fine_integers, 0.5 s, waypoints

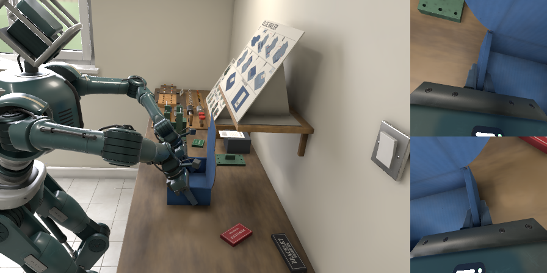R 537 -132 821, 51 -4 -86, -10 -100 -1, 9. L 557 92 823, 56 -4 -83, -9 -100 -1, 10. Base. Camera 390 -1093 1487, 16 90 -40, 99 -15 7
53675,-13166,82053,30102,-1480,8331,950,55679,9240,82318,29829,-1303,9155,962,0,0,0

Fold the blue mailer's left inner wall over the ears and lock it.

53623,-13192,81119,30086,-1489,8431,852,55793,9472,80663,29957,-1139,9199,643,2,-10,-3
